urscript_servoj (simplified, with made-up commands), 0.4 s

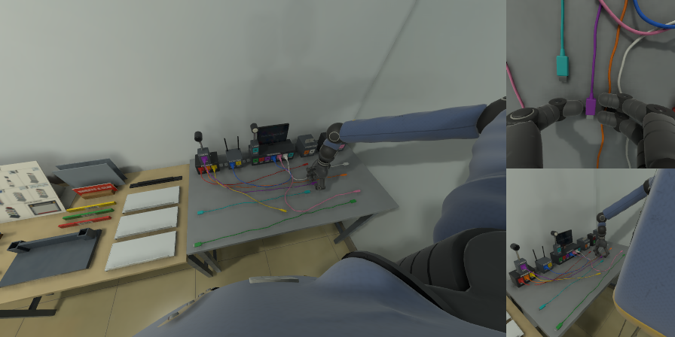R joints 87 64 -120 105 -59 -10 129, 616 -493 791, -1 0 -100, 100 0 -1, 22, tips 0 -23 158, 15 21 160, -15 21 160. Torso joints 805. Base. Head -12 50. Camera 131 -26 1616, 62 -13 -77, -21 -98 -1
servoj([1.5178, 1.1197, -2.0929, 1.8396, -1.0335, -0.1706, 2.2533])
rq_move(219)
set_thumb([0.000, -0.023, 0.158])
set_index([0.015, 0.021, 0.160])
set_middle([-0.015, 0.021, 0.160])
set_torso([0.805])
set_base([0.000, 0.000, 0.0000])
set_head([-0.2104, 0.8740])

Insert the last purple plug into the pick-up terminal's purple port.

servoj([1.5106, 1.1189, -2.0925, 1.8361, -1.0245, -0.1752, 2.2502])
rq_move(218)
set_middle([-0.015, 0.022, 0.160])
set_base([0.000, 0.000, -0.0004])
